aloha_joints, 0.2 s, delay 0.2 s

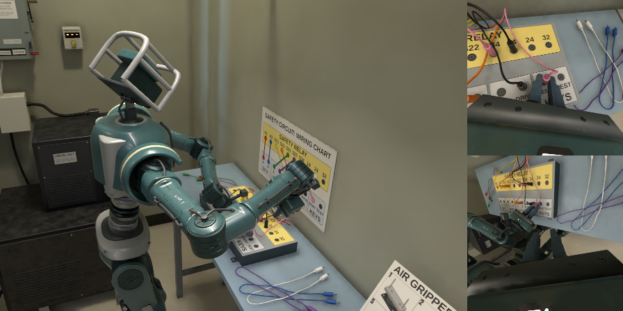R joints 84 84 -72 104 122 -88 11, 387 -338 1147, 1 53 -85, 22 -83 -52, 21. L joints 66 -2 -102 98 23 -78 86, 403 -151 936, 60 -27 -75, -43 -90 -1, 13. Torso joints 489. Base. Camera -130 -1184 1774, 37 83 -42, 92 -39 3
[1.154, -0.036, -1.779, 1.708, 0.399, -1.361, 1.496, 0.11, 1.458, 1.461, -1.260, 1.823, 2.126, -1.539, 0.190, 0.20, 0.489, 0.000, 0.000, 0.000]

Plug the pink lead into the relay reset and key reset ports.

[1.129, -0.038, -1.797, 1.682, 0.371, -1.338, 1.502, 0.00, 1.457, 1.460, -1.261, 1.821, 2.126, -1.540, 0.188, 0.20, 0.489, 0.000, 0.000, 0.000]
